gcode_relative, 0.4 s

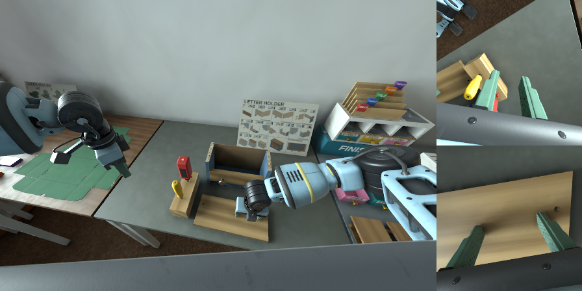R 344 -138 789, 5 -1 -100, -19 -98 0, 79. L 411 278 1047, 0 0 -100, 82 58 0, 30. Base. Head -3 45. Camera 122 -2 1424, 71 -4 -70, -5 -100 0

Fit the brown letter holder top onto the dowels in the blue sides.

T1 G91 G1 X-10.5 Y-52.3 Z-1.0 A-0.4 B0.2 C1.5 S79.9
